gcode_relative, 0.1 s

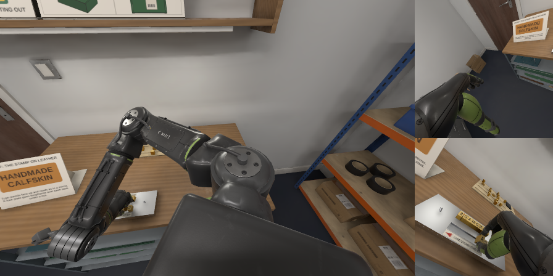R 420 -164 56, 8 -16 -98, 45 -88 18, 6, tips 15 31 124, 16 59 126, 7 45 63, -10 42 56, -22 42 51. L 350 353 384, 0 0 -100, -100 0 0, 96, tips 15 12 123, 21 -106 124, 4 -106 125, -13 -107 122, -28 -104 102. Base. Head -70 42. Camera 51 -76 597, 25 -70 -67, -94 -34 0

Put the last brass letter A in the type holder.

T1 G91 G1 X-0.8 Y-1.2 Z-1.0 A-0.3 B0.5 C0.0 S0.0
